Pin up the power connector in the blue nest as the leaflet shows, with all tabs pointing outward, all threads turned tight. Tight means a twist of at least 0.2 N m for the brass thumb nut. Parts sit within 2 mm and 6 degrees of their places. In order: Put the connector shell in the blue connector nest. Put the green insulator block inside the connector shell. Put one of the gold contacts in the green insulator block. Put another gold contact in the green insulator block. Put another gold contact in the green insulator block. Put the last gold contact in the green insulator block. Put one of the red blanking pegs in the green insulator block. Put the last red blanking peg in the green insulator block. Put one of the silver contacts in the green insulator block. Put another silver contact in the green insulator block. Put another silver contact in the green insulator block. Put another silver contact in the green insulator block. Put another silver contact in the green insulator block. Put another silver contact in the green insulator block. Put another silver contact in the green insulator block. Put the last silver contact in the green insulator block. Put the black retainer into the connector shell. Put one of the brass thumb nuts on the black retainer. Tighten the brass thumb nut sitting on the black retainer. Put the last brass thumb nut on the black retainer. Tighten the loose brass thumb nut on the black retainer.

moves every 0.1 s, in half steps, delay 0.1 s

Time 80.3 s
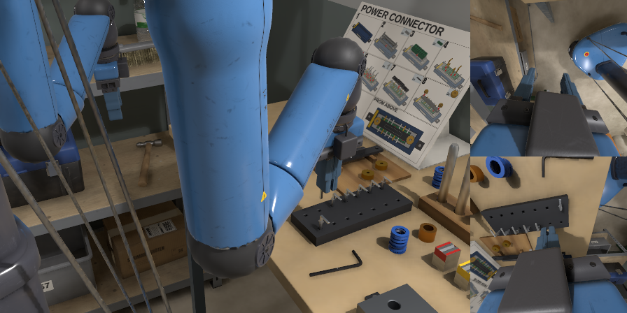C530 R536618421503600509411507455004e495590353 L428617499502599511520510402054e415590420

R466466568508458488500
R461488586500448496500
R460498592495444497500
R459500594495444497500
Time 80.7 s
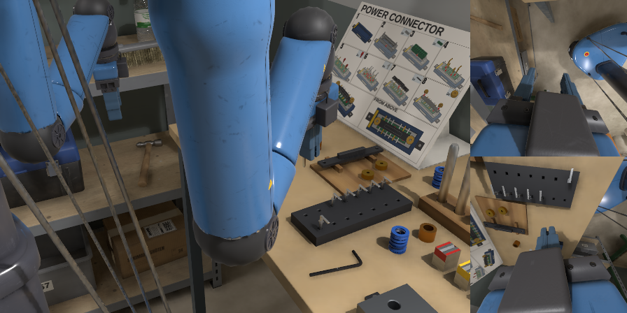C530 R529610434507598516430516431004e497590360 L428617499502599511520510403054e415590420

R457500593494444499500
R457500590492444498500
R458498591489444499500
R459498594487444500500
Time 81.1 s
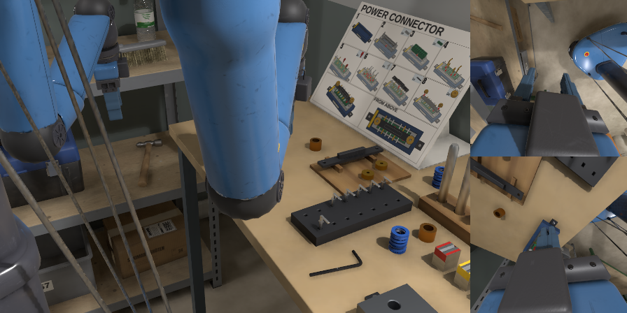C530 R520610455503599512466512407004e500586378 L428617499502599511520510402054e415590420

R459500594486444502500
R459500594486444502500
R460498592491444500500
R460500587497448501500
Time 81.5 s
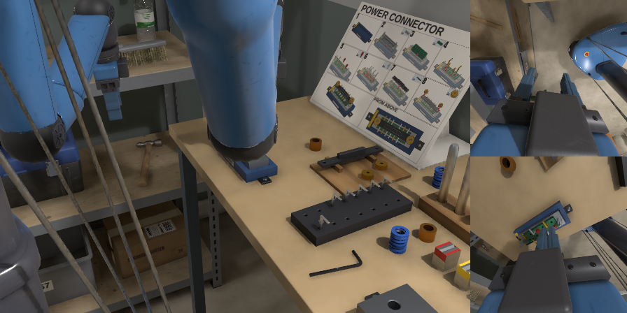C530 R510610475500600501508501400004e500576399 L428617499502599511520510402054e415590420

R469512565502460501500
R479524541502472501500
R490536520502486501500
R498538508
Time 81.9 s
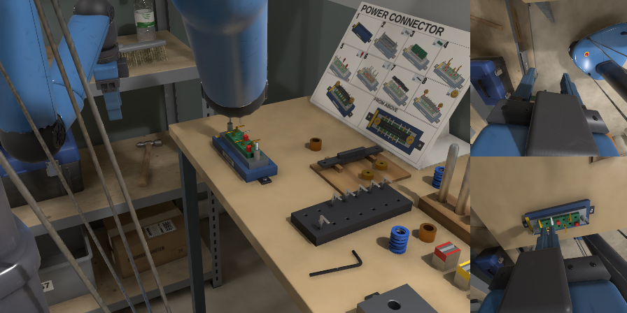C530 R503613490500600499539499408004e497567412 L428617499502599511520510402054e415590420

R502524501
hold
hold
hold
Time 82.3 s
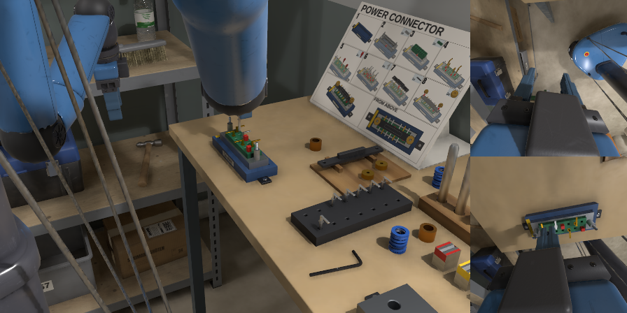C530 R503618491500600500541500409004e497567412 L428617499502599511520510402054e415590420

R501506498
R501514498499498497500
R500516500
R499516502
R500520500
